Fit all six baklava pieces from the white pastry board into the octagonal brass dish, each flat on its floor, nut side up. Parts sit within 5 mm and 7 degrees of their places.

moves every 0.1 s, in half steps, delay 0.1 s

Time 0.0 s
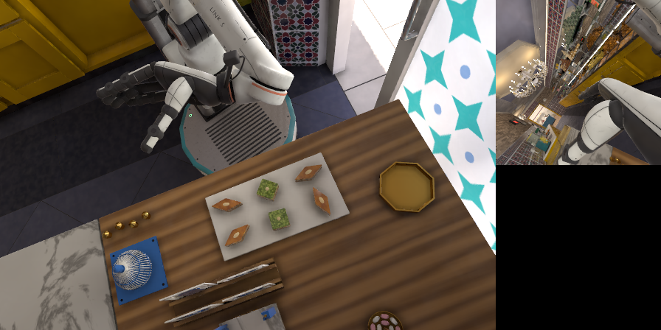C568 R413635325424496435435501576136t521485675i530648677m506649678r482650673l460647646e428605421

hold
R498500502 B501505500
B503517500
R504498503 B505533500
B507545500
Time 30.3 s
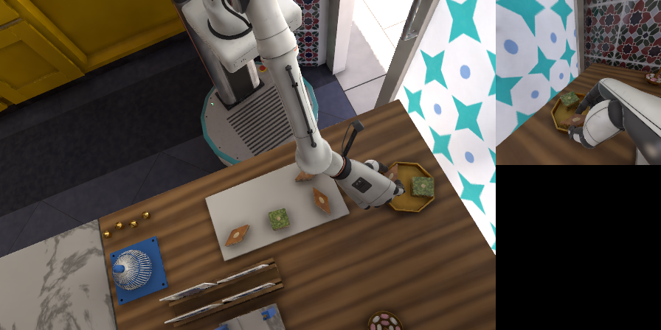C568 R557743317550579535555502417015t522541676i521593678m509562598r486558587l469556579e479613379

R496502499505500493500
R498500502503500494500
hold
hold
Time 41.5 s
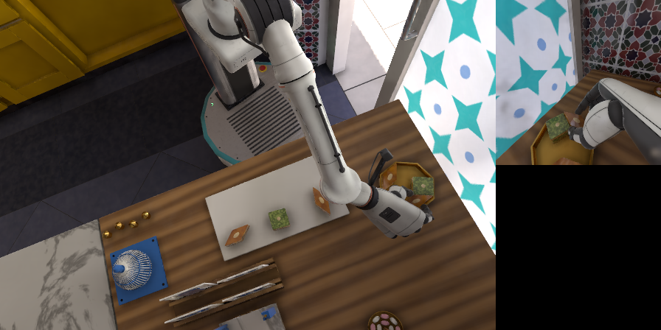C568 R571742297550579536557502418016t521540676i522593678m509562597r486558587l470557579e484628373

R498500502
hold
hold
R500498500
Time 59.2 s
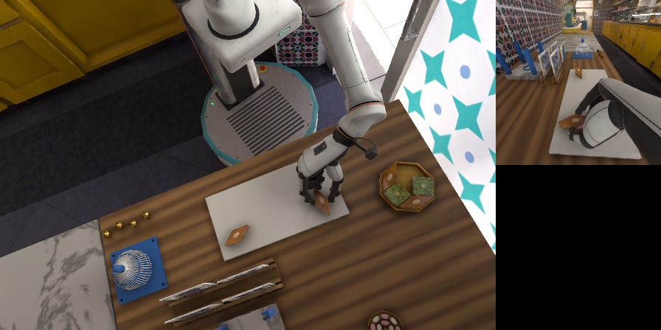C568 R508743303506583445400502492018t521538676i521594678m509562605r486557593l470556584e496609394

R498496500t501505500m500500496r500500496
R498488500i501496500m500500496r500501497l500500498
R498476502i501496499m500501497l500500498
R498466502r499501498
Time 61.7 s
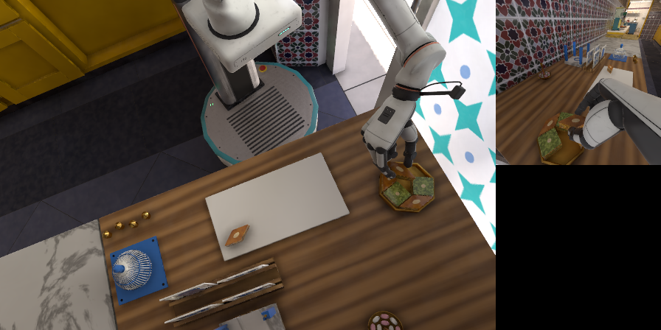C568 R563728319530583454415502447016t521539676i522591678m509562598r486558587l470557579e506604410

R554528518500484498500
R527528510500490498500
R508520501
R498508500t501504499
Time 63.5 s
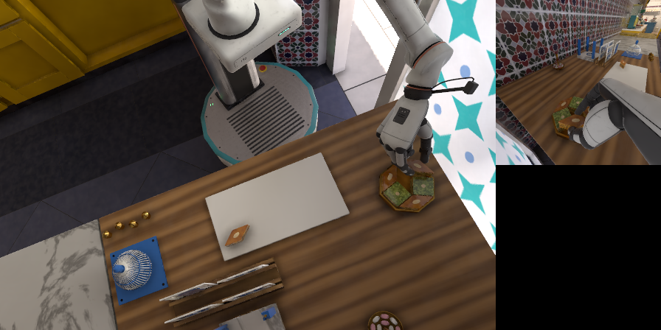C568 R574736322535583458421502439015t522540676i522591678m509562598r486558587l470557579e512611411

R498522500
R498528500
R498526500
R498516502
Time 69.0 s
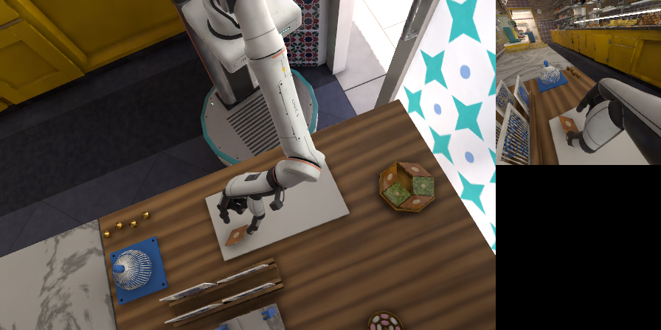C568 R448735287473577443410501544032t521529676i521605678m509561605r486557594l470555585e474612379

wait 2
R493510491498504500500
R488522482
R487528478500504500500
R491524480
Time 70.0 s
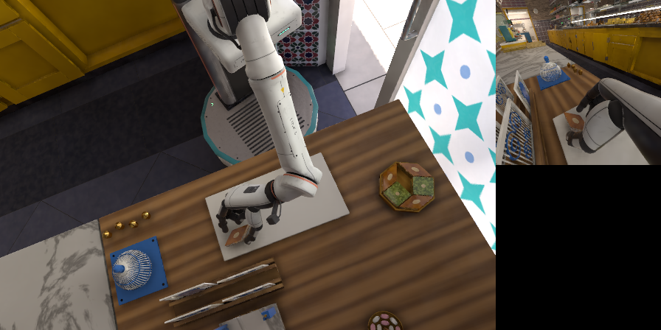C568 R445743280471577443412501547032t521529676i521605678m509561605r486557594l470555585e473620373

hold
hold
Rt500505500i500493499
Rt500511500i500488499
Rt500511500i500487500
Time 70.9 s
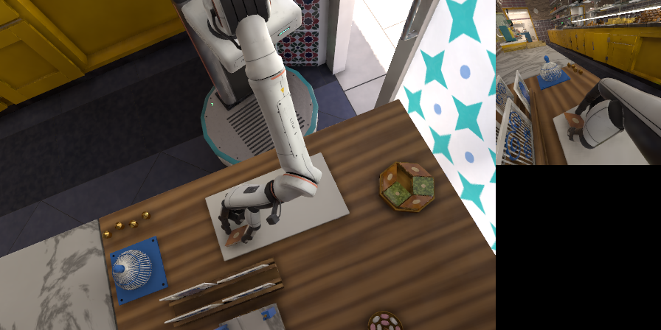C568 R445743281471577443411501547018t521538676i522594678m509562605r486557593l470555584e473620373

R500494502t500506500i500495499m500500495r500500496
R498486502m500500496r500501497l500501497
R498478502m500500497r500501497
R500468502
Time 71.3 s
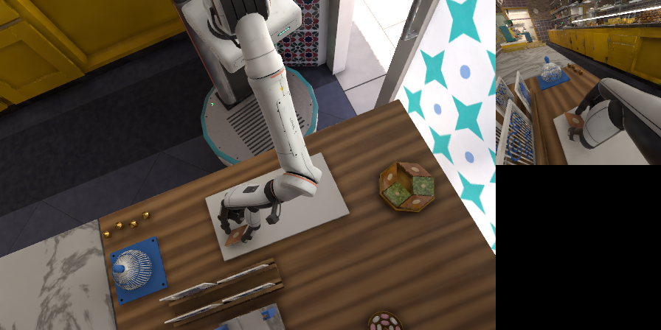C568 R445741281471577443411501546017t521539677i521593678m509562599r486558588l470557579e473619373

R500458502t501504499m500500499
R500460502
R500468502
R500482502
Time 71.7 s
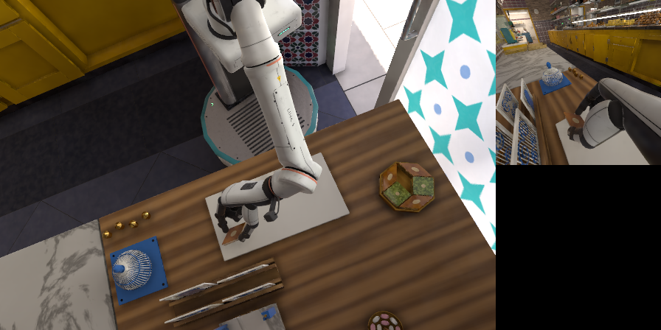C568 R445733281471577443411501546017t521540677i521593678m509562598r486558587l469557579e472613377

hold
hold
R500498502
hold
R509492505500498500500
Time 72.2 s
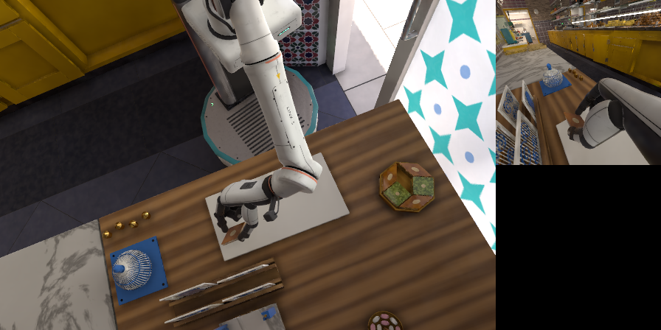C568 R445732281471577443411501547016t521540677i521593678m509562598r486558587l469557579e472613377

R527482512500492500500
R556478520498484500500
R587484529500478500500
R604490535500474502500
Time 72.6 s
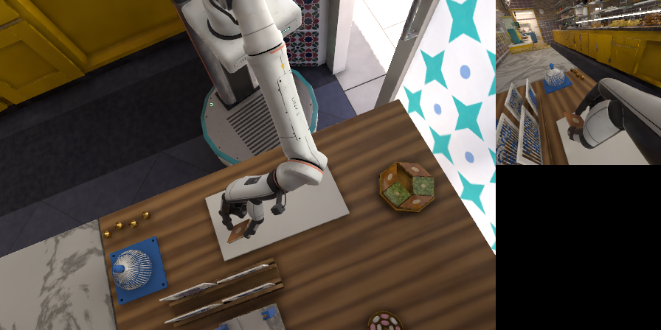C568 R452729283475577441409502540016t521540677i521592678m509562598r486558587l469557579e474609380

R606492536500472500500
R608494536500470500500
R608494536500470500500
R608496536500470498500
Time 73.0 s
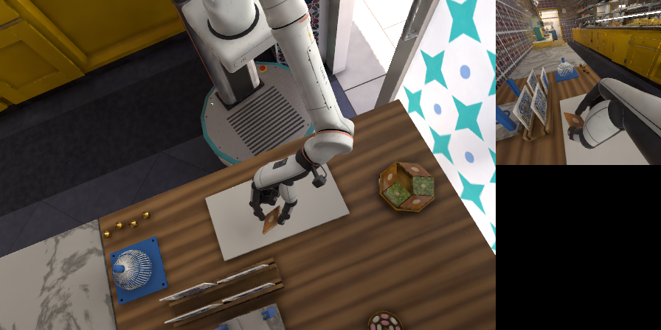C568 R476727290487577437402501521016t521540677i521592678m509562598r486558587l469557579e483605389

R606496536500470498500
R608496534500468498500
R607496532500470500500
R606498534500470500500
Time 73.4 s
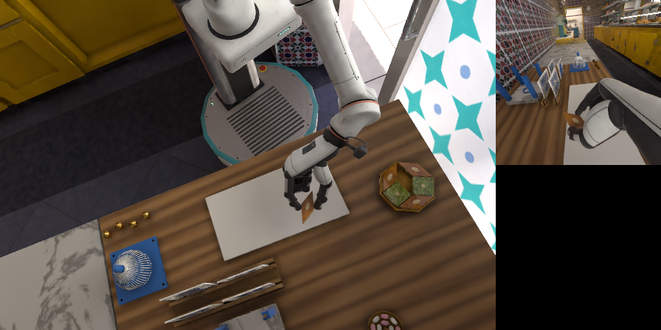C568 R501727297502577436400501497016t521540677i521592678m509562598r486558587l469557579e490602397

R608498534500470498500
R608498534502470498500
R607500532502470498500
R607502532500468498500
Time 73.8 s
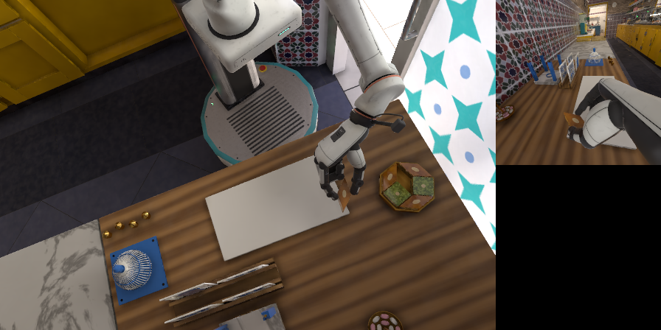C568 R529727305517577439404500473016t521540677i521592678m509562598r486558587l469557579e499602404

R605502531500468498500
R607502532500468498500
R605506531500470498500
R591516527500474498500
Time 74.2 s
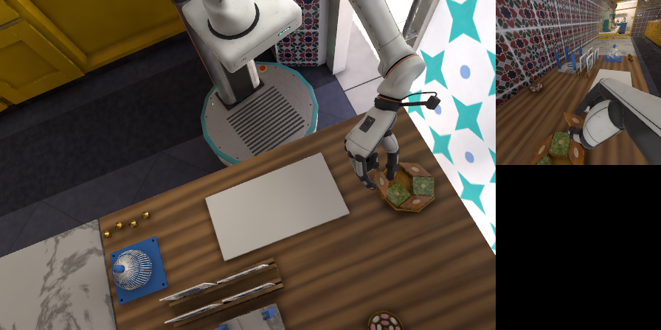C568 R553728313531577445412500452016t521540677i521592678m509562598r486558587l469557579e505605409

R566524520498480498500
R537524511500488498500
R514516504500494498500
R500508500
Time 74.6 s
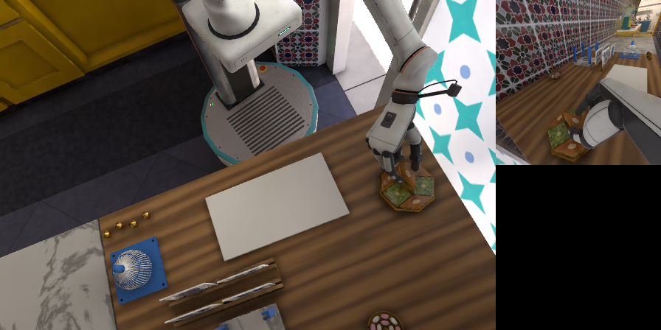C568 R567733317537577449419500442016t521540677i521592678m509562598r486558587l469557579e509608410

R496502499
hold
R496498499
hold
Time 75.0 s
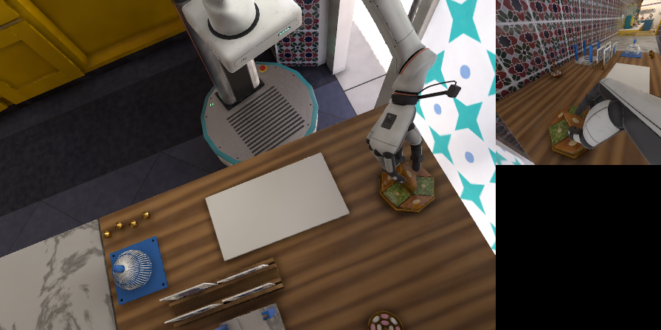C568 R567734317538577449419501441016t521540677i521592678m509562598r486558587l469557579e510609409

hold
hold
R496498499
hold
R496498499
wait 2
R496500499500498500500
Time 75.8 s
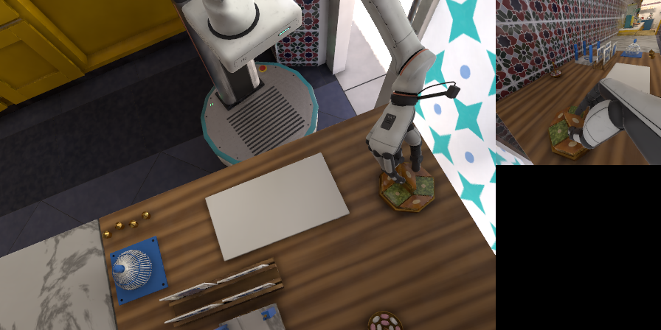C568 R567734316538577449419501441016t521540677i521592678m509562598r486558587l469557579e510609409

R496506499500496500500
R496510499
R496514501
R498514502
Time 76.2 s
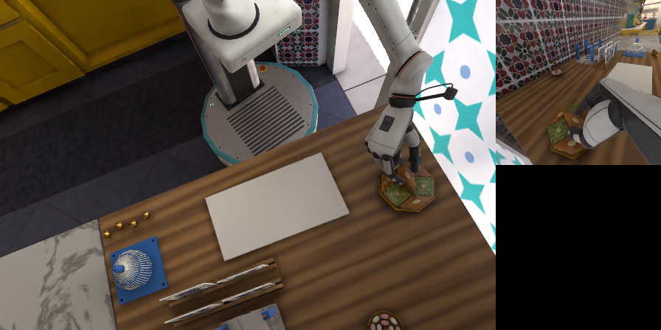C568 R566737316539577450420501440016t521540677i521592678m509562598r486558587l469557579e510610408

R498514500
R498508500
R498504502
Rt499503499
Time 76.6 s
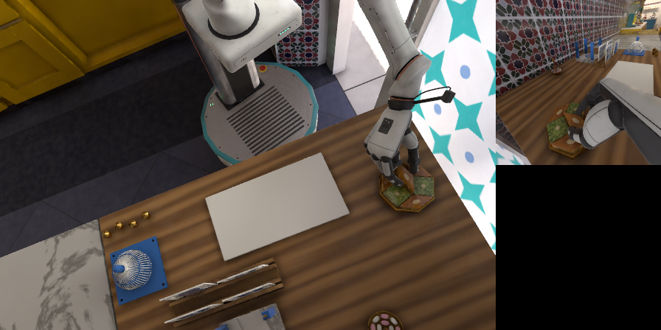C568 R567739316539577450420501440016t522540677i521592678m509562598r486558587l469557579e511612408

hold
hold
hold
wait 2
R498502500t500502500i500498500
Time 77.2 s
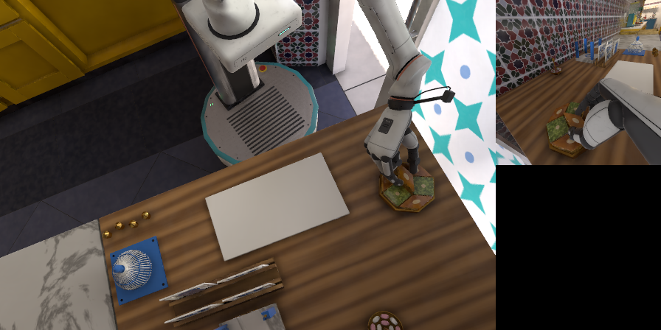C568 R567740316539577450420501440016t521540676i521592678m509562598r486558587l469557579e511612408

R498504498t500499500i500500501
R498504500i500501500
R498504500t500498500i500502499
Rt500497500i500503499
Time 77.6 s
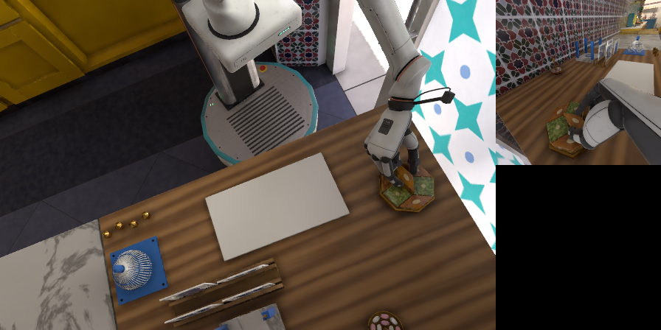C568 R567740316539577450420501440017t521540676i522593679m509562598r486558587l469557579e511612407

Rt499496500i500503500
Rt499493500i499507500m500500503r500500503l500499502
R498500502t499492500i499507500l500500502
Ri499507500m500500503r500500503l500500502
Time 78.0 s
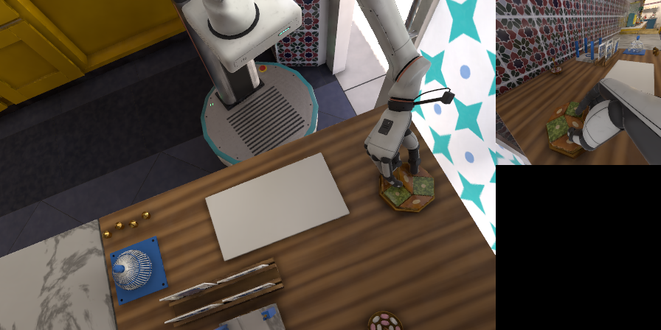C568 R567741316539577450420501440024t522535676i522598678m509562599r486558589l469557580e512613407

Rt499495501m500500503r500500503l501500502
R498498502t499492501i499507501m500500503r500500503l501500502
R496482501t499488500i500511500m500500503l500500502
R493464503t499488500i500511500m500500503r500499502l500499502
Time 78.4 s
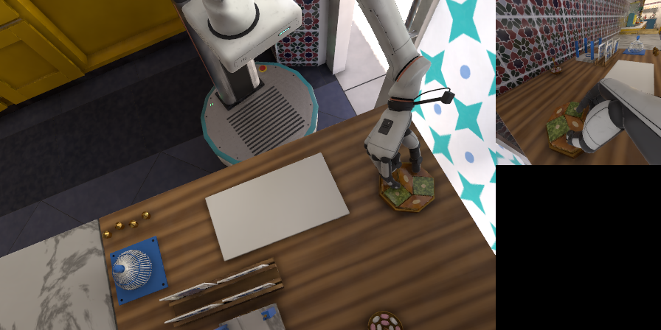C568 R567740316539577450420501440032t521529677i521604678m509562603r486558592l470557582e512613407

R482442510t500497500i500503500
R469430520t501503500i500497500l501499501
R454430528t501505500
R443436534
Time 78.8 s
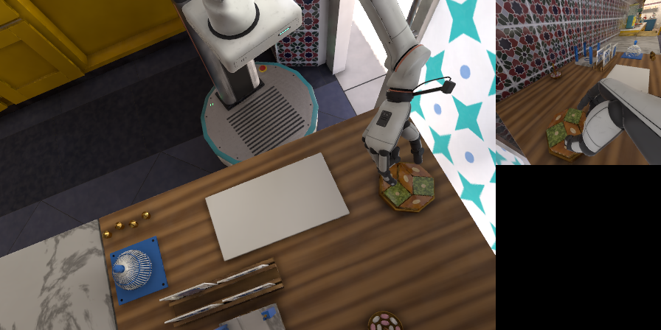C568 R562727319539577450420501440043t521522677i521610678m509562606r486557594l470555584e503600413

R444452534t500502500i500499500
R455464530500500500500
R471478518
R485488508
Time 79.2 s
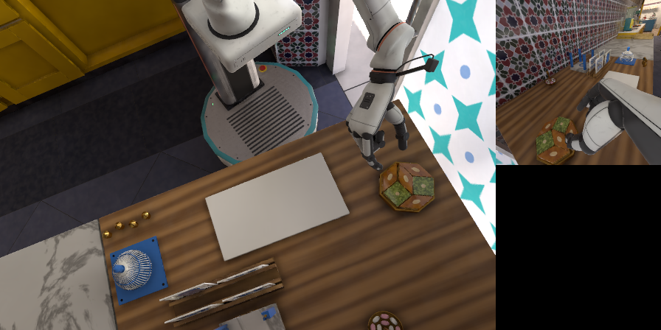C568 R553718326539577450421501439040t521524677i521609678m509562606r486557594l470555584e495592418

R493496503
hold
hold
hold
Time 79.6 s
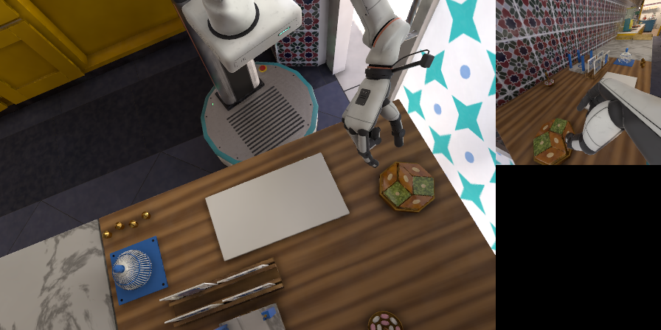C568 R551717327539577450420501439040t521524677i521609678m509562606r486557594l470555584e494591419

hold
hold
hold
hold
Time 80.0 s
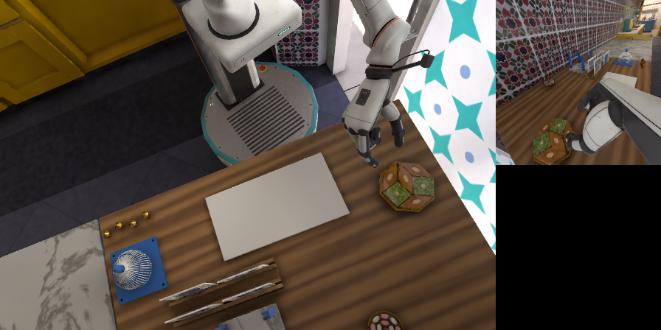C568 R551717327539577450420501439040t521524677i521609678m509562606r486557594l470555584e494591419

hold
hold
hold
hold
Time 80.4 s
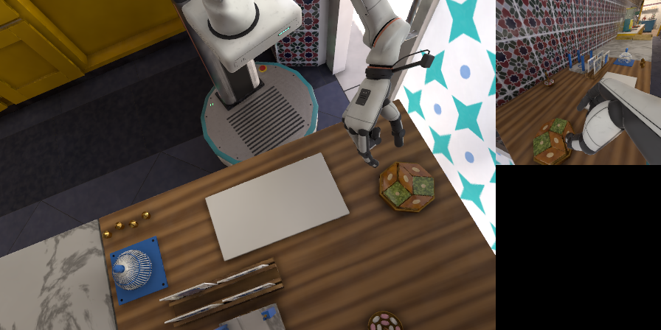C568 R551717327539577450420501439040t521524677i521609678m509562606r486557594l470555584e494591419

done
